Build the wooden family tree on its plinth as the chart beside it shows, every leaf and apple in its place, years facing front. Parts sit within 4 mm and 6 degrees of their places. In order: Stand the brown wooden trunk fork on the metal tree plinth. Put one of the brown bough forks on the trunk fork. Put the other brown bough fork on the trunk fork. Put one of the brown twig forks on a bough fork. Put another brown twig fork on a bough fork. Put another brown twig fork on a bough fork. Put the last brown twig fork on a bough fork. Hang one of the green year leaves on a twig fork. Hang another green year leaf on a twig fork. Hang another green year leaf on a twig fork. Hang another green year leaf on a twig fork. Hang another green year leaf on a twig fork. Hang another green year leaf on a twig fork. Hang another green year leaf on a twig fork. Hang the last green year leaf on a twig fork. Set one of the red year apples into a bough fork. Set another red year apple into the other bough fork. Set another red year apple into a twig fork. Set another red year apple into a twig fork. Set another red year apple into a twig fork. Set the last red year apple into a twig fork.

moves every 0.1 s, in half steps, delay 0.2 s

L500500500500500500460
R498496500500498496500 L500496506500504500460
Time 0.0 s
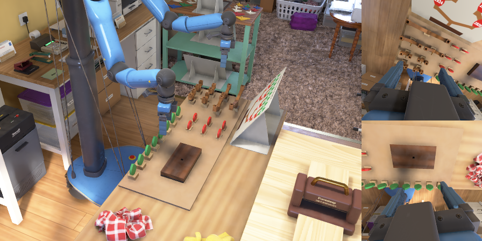C535 R496737576500600500481500402094e441703630 L568725701500600500481500402094e496683733

R494490498500496490500 L501488516500510500460
R490484496499494482500 L503494532500518500500
R488478496497492474500 L504508548500528500460
R486474500499490472500 L506516556500532500469
R484470505499488470500 L506518558500534500500
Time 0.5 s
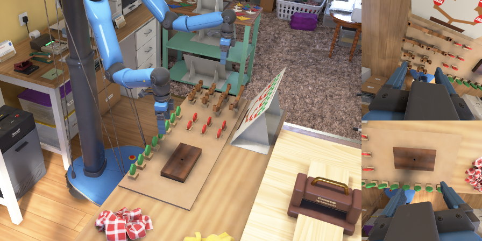C535 R494734575513599499486501401094e437705632 L569725708500600500467500405058e496685737

R486464510497488470500 L506518556500534500500
R486460514499490470500 L508520556500534500500
R485456520499490470500 L508518556500534500500
R485452526499488470500 L506518556500534500500
R485450530499488470500 L506518556500534500500
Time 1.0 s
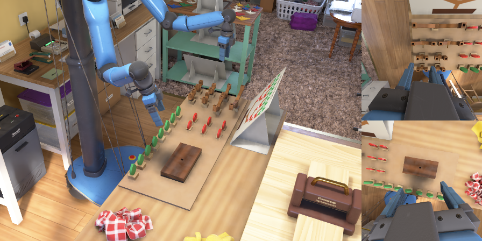C535 R490723579541591501497502400094e428707638 L571730724500600500438499421042e495687744

R485450532499490472500 L508518558502534500500
R489458528499492478500 L508518558502534498500
R491468522499494484500 L506520556500534498500
R496480514500496490500 L508518556500534500500
L508518556500534500500
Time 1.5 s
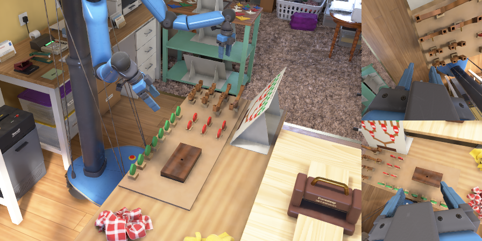C535 R486711587562578504506499400094e422709645 L573736742500600500414500449042e495689751

L508518554500534500500
L506518552502534500500
L505514546502528500500
L503510534500520500500
L503504520500512498500
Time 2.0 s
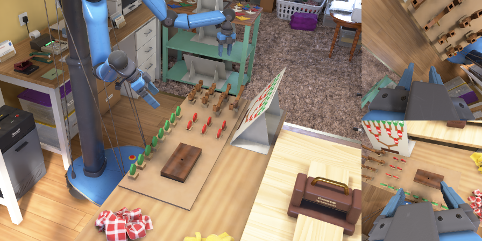C535 R486710587563578504507500400094e422709645 L575741755499600500403500475042e496689757

hold
L500500500500500500500
hold
hold
B501496497
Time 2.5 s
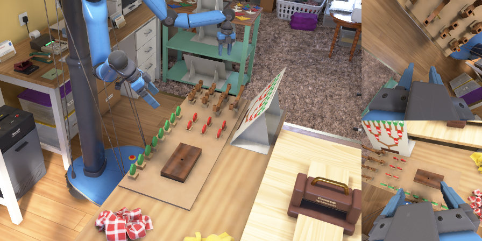C535 R486710587563578504507500400094e422709645 L575741757500600500402500480042e496689759

B505485489
B510471478
B513459469
B515451464
B516447460
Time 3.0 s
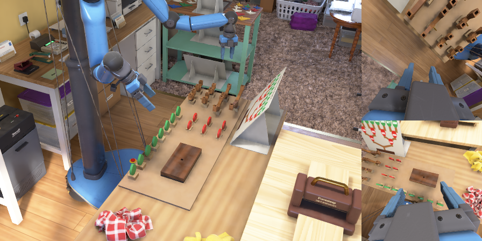C535 R478710568563578499499499400094e419709633 L580742731500600499401500488042e500689741

B516447460
B515452464
L496498512 B512461471
B508474479
B504488489
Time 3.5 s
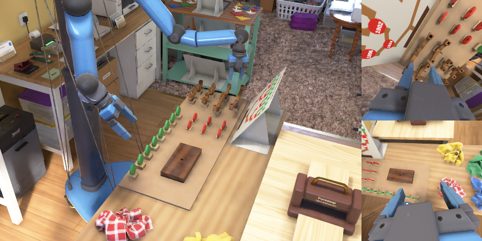C535 R461711532562578492487501401094e410709603 L583741681500600501400500500042e505689699

hold
R502494512498500500500
hold
hold
hold
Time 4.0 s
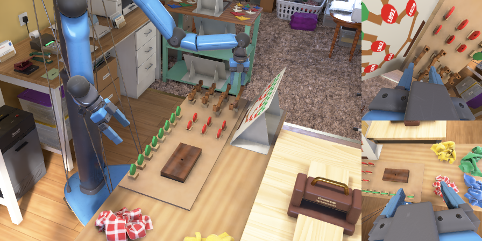C535 R459710530562578490485500401094e409709600 L583742677500600500400500502042e505689695

hold
R498506498 L498504498
R500518504e500518500 L500520504e500518500
R502532506e500536500 L502536506e500536500
R502544504e500544502 L502546504e500544500
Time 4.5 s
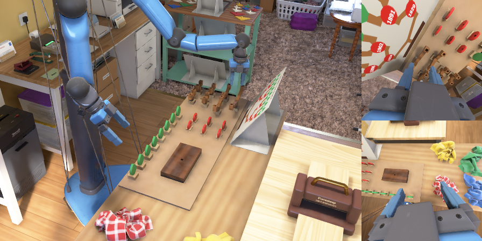C535 R458713529562578491485500401094e408710601 L583743675500600500400500502042e505690694

R500548498e500542504 L502548498e500542500
R498546496e500542502 L500544496e500542500
R498542498e500540500 L498538498e500542500
R500540500e500540500 L498540500e500540500
R500534502e500540496 L498536502e500540500
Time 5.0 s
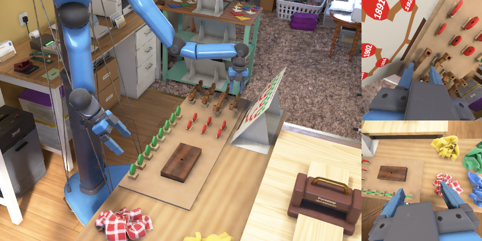C535 R458727529562578491485500401094e408722601 L583757676500600500400500502042e505702695

R500520502e502534492 L500520502e500534500
hold
hold
hold
hold
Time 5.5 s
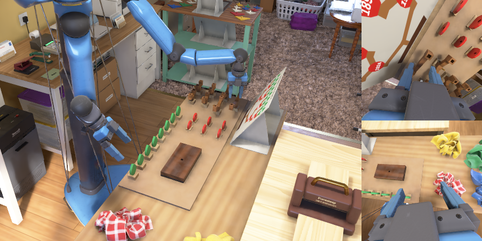C535 R459730529562578490485500401094e409729600 L583761676500600500400500502042e506709695

hold
L504502510500506500500
L509504524500514500500
L515518538500524500500
L517536547500532500500
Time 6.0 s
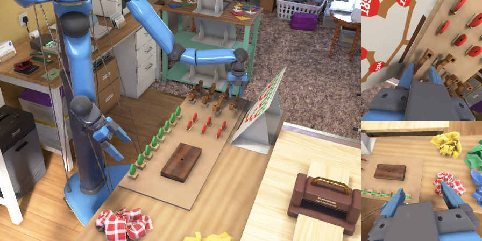C535 R458730529562578490485500401094e409729601 L584762678500600500400500507042e506709696

L518544551500534500500
L518542551500532500500
L513534540500526500500
L509522526500518498500
L506510512500510498500
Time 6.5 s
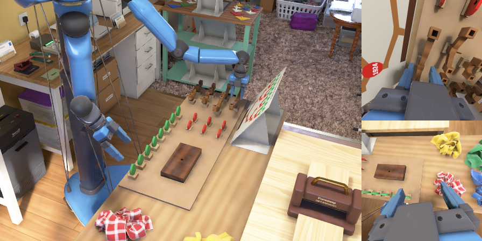C535 R458730529562578490485500401094e409729601 L589772691499600500407499536042e510706701

hold
L500500500
hold
L500502502
L500516502
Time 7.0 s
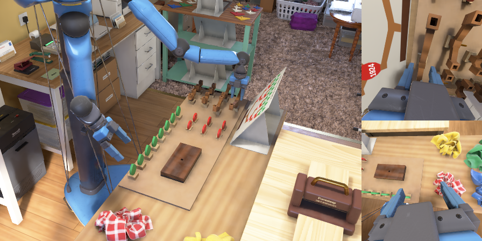C535 R458730529562578490485500401094e409729601 L589774693500600500408500540042e510706701

L498530502
L498538500
L500538500
L500530500
L500520500
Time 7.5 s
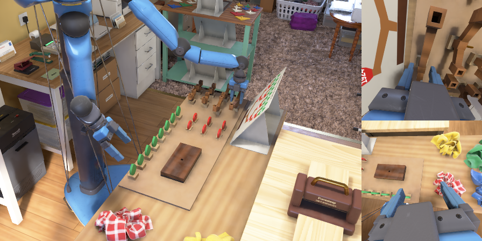C535 R458730529562578490485500401094e409729601 L589782693500600500408500540042e512704701

L498510500
hold
L500500502
L500500502502500500500
L500500500502500500460
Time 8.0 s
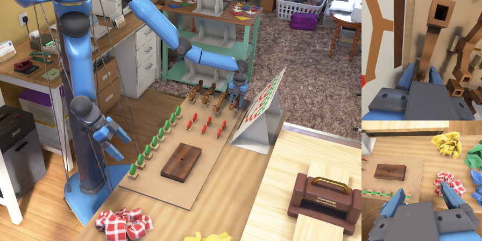C535 R458730529562578490485500401094e409729601 L589785693500600500408500540042e513703701

L500500498500500500460
L500500500500500500460
hold
L500498500500500500474
hold
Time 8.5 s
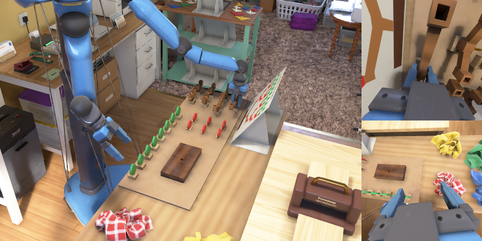C535 R458730529562578490485500401094e409729601 L589785693500600501408500540023e513703701

hold
hold
hold
hold
hold
hold
L500498502
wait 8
L500484500
L498466500
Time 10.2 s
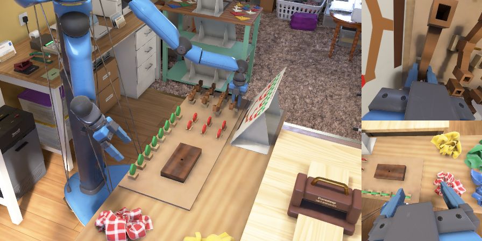C535 R458730529562578490485500401094e409729601 L589785693500600501408500540022e513703701

L496458496
L490460488
L473470459
L456482431
L449486416500500500500
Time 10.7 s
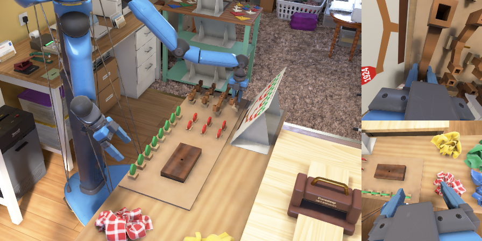C535 R458730529562578490485500401094e409729601 L588776691500600500408500540022e508708700

L445486412
L445486410
L445486410
L445488412
L445490412
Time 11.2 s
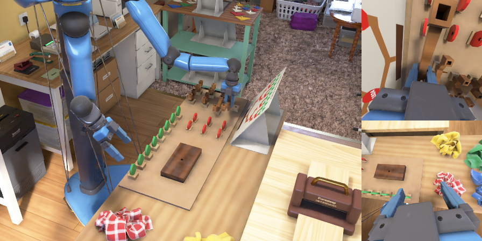C535 R458730529562578490485500401094e409729601 L571771665501600501408500540022e496715691

L445492410
L443494410
L445496410
L445498410
L445500410
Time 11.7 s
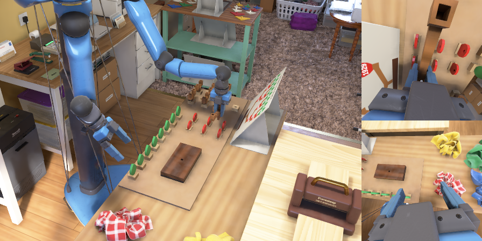C535 R458730529562578490485500401094e409729601 L557769642500600501408500540022e489716683

L445500410
L445502410
L445502410
L445504410
L445506412
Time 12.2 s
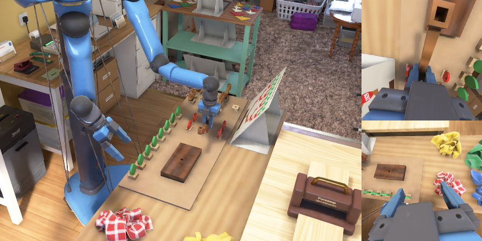C535 R458730529562578490485500401094e409729601 L542770617500600501408500540019e485714671

L445504412
L445504412
L447506414
L451506420
L460504437
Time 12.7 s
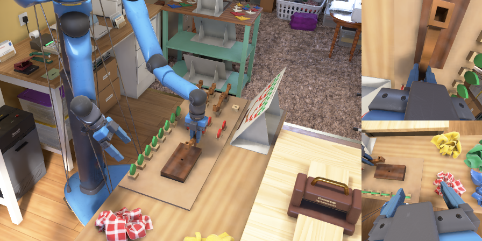C535 R458730529562578490485500401094e409729601 L526772592500600501408500540019e482706656

L471502455
L485500475
hold
hold
hold
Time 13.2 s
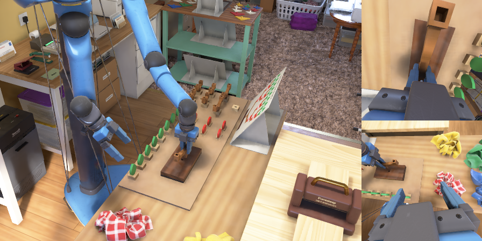C535 R458731529562578490485500401094e409729601 L518773579500600501408500540019e481699648

L490508506
L480516509502500500500
L480520509
L490518504
L498518502
